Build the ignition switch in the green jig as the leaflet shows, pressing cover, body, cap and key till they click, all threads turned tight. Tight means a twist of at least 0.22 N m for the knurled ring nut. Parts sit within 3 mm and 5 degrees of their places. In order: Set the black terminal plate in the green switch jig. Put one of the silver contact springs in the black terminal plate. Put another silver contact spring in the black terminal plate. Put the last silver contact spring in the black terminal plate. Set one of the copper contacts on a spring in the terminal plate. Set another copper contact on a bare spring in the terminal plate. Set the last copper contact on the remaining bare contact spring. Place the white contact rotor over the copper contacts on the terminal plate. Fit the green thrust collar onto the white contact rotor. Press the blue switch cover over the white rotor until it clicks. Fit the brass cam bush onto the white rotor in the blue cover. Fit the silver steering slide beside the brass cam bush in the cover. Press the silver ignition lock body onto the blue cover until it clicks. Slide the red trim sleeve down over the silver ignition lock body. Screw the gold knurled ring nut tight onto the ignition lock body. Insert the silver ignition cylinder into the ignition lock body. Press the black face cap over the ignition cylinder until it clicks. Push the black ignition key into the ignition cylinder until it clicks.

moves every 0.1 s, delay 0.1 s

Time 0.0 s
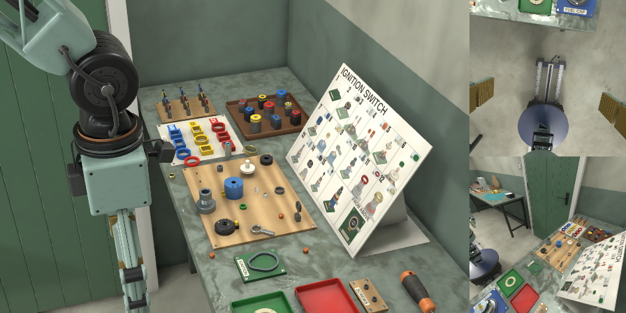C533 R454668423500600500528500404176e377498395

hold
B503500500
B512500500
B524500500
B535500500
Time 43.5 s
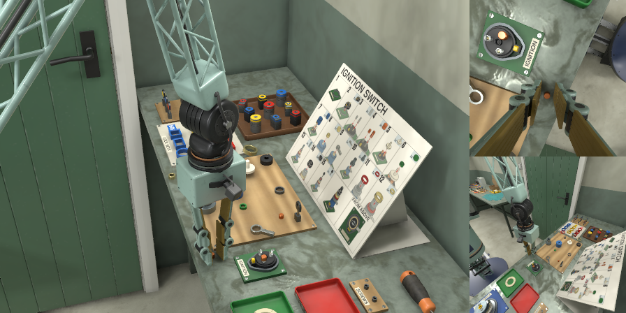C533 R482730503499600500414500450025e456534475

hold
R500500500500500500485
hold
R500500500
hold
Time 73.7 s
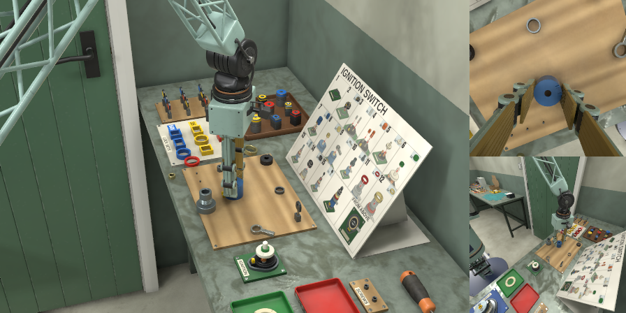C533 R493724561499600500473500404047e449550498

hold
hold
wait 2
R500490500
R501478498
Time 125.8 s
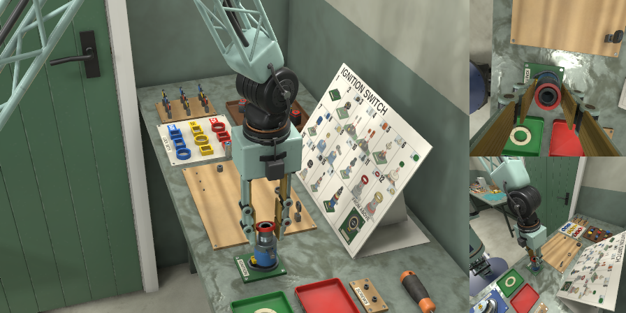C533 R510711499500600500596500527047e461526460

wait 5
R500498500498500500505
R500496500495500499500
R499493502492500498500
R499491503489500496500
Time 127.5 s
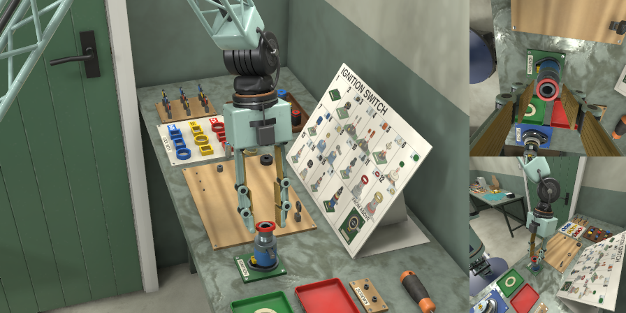C533 R509704501508595470596500527053e453530473

hold
R500500500500499500486
hold
R500500500500500500500
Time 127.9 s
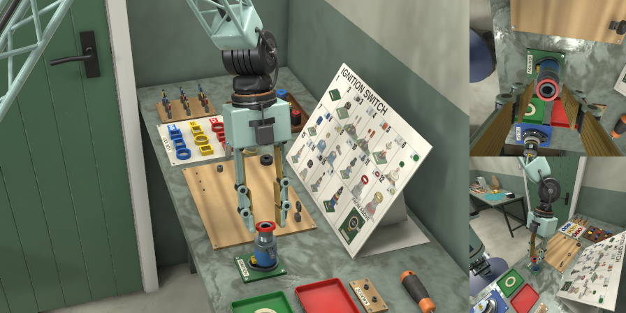C533 R509704501508595470596500528046e453530473

hold
hold
R500500500500500500496
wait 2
R500500499502500501500
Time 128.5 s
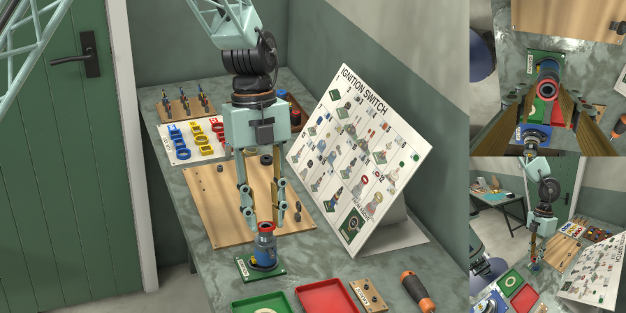C533 R509704501508595470596500528041e453530473

R500500499505500502500
R501500498509500503500
R501500498510500504500
R501500497511500504500
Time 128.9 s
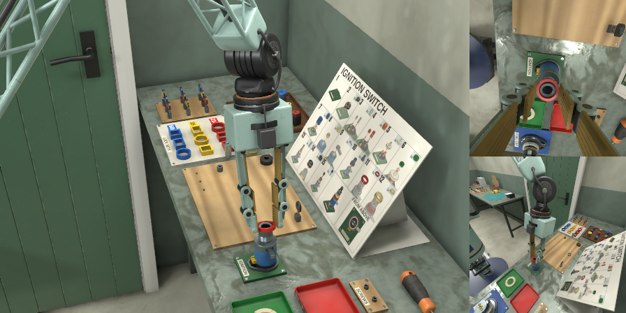C533 R509704500506598480596500528041e454526467

R501500498511500504500
R501501497511501504500
R501501498509501504500
R501500498507500503500
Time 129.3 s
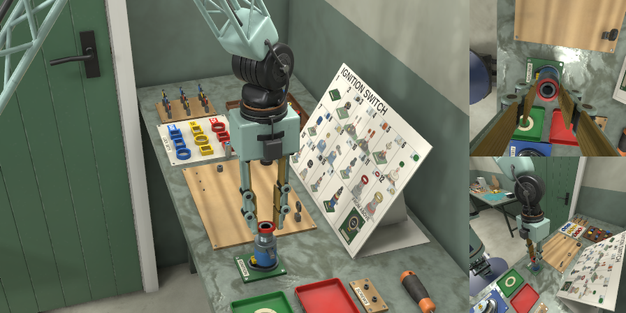C533 R510704499501600495596500527041e457523459

R501501499504500501500
R500501499502500500500
R500503500
R500505500
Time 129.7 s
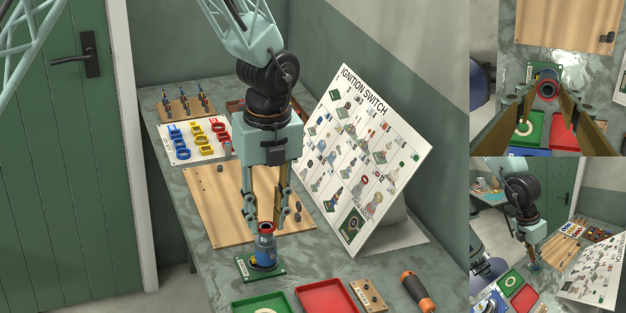C533 R510704499500600499596500528041e457522457

R500506500
R500507500
R500508500
R500508500
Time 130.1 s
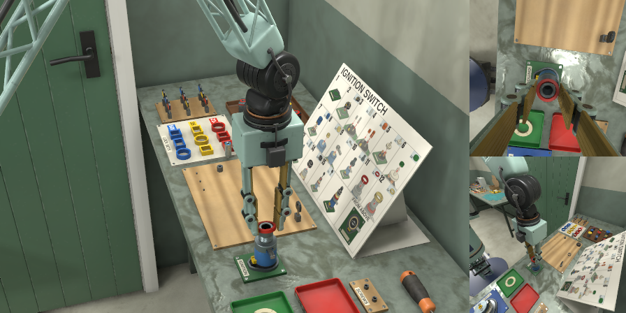C533 R510704499500600499596500528042e458523457

hold
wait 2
R500502500
R500500500
R500497500500500501500
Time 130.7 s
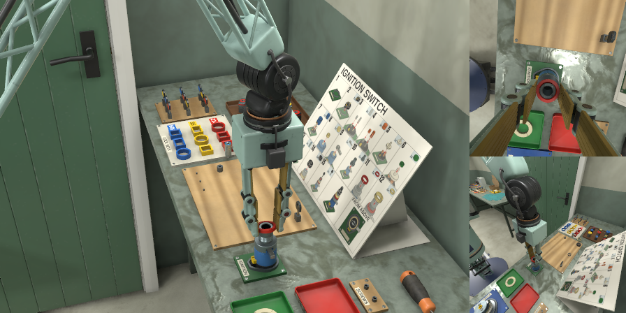C533 R510705499500600499596500528041e458523457

R500495500501500501504
R500494500504500502500
R500495499507500502500
R501497498510500503500
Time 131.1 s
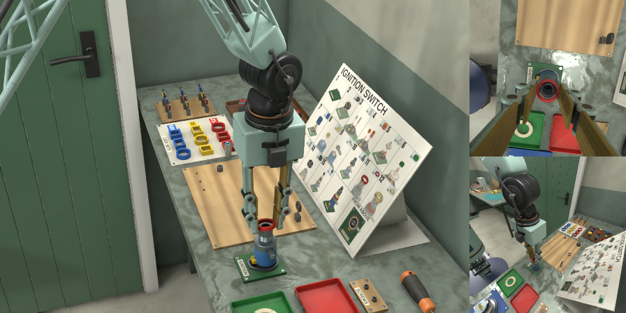C533 R510703499498600504596500528041e458521454

R500499498511500504500
R501501498510500504500
R501501499508500504500
R501501499
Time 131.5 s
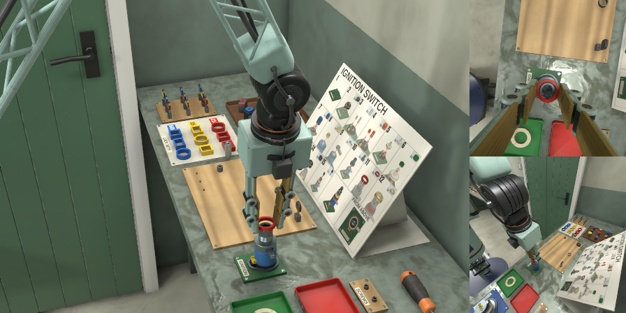C533 R510703498494598518596501528041e462520447

R500501499502500501500
hold
R500500500
hold
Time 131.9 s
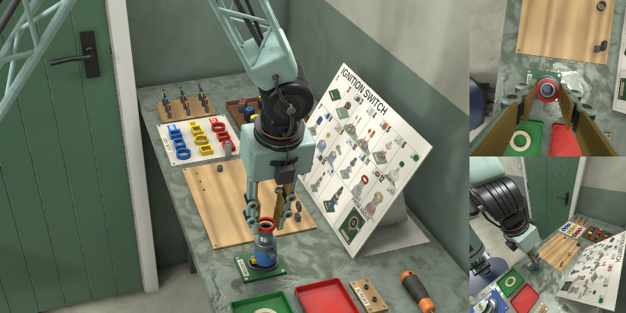C533 R510703498493598520596501528041e463521446

hold
hold
R499501500
R499502500
R500503500
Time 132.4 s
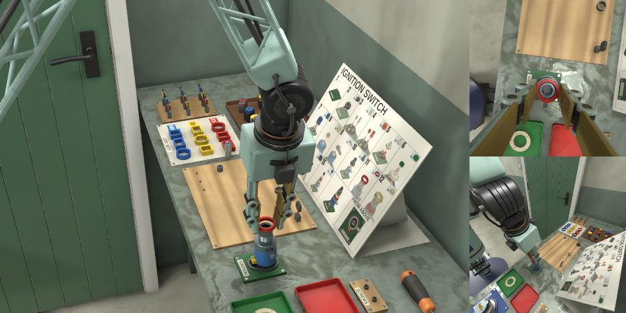C533 R510703498493598520596501528041e463521447

R501504500
R501505500
R500505500
R500505500
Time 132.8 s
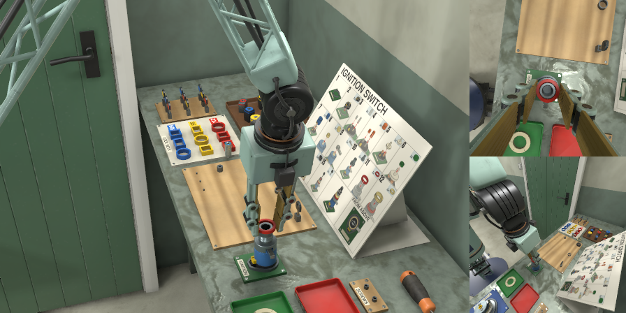C533 R510705498493598520596501528041e464522447

R500505500
R500505500
R500503500
hold
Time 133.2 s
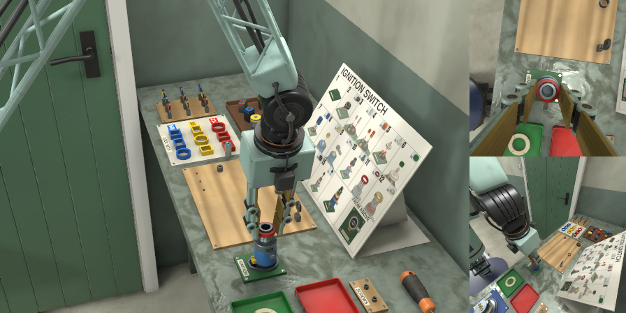C533 R510707498493598520596501528041e465523448

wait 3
R500501500
R499502500
hold
R500502500
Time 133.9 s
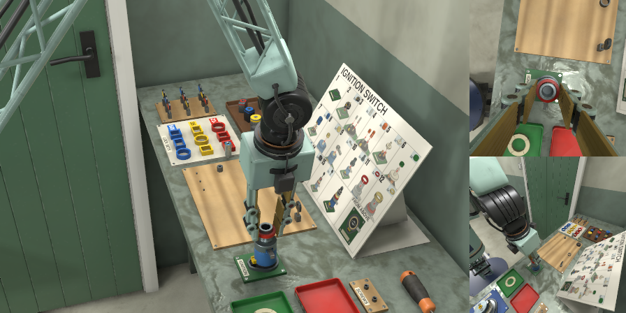C533 R510708498493598520596501528041e465523448

R500503500
R500503500
R500503500
R500504500
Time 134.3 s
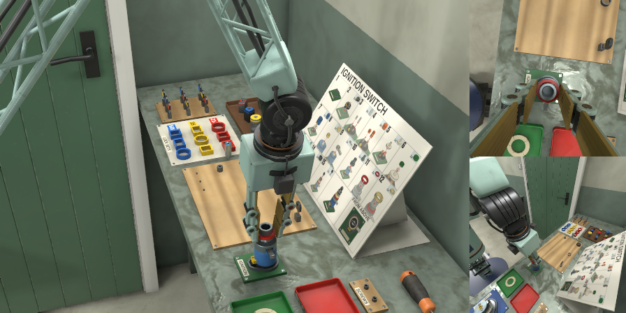C533 R510709498493598520596501528041e466524449

R500505500
R500504500
R500503500
hold
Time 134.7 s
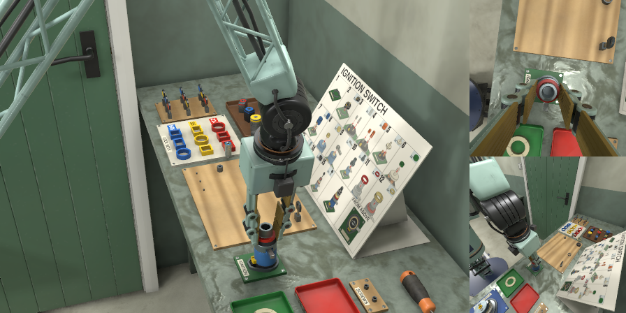C533 R510711498493598520596501528041e467525449

hold
R500500500
hold
hold
R500500500500500500510
R500500500500500500507
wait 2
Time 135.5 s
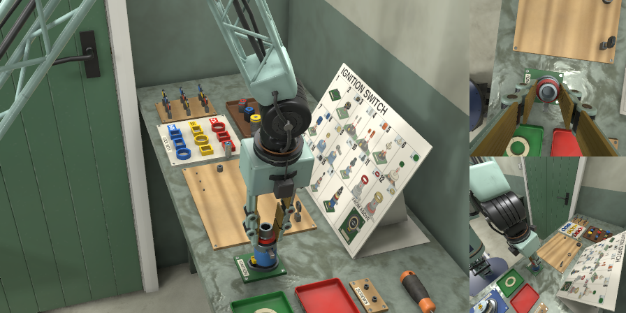C533 R510711498493598520596501528047e467525450

hold
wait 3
R500490500
R500479501
R499466504
